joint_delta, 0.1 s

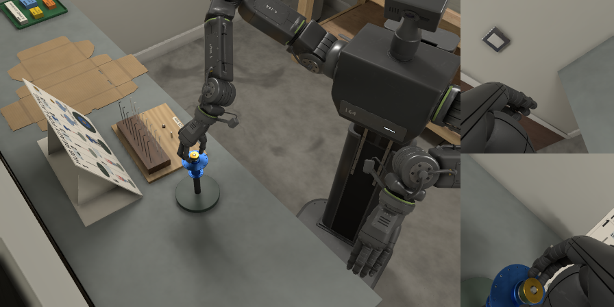R joints -19 121 1 126 60 -44 84, 461 -364 194, -2 0 -100, 95 -31 -1, 29, tips 12 19 105, 20 60 106, 5 59 105, -8 35 49, -18 34 44. L joints 129 43 -114 107 85 -68 64, 545 158 347, 0 0 -100, -100 0 0, 81, tips 13 10 103, 18 -89 104, 3 -90 105, -11 -90 102, -24 -88 86. Torso joints 784. Base. Camera 1061 201 1155, -52 -39 -76, -60 80 0

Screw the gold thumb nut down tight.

R543557382444740774043501t501499500i500500500m500501500r500500502l500500503 L500499500497501500498500 B500500500
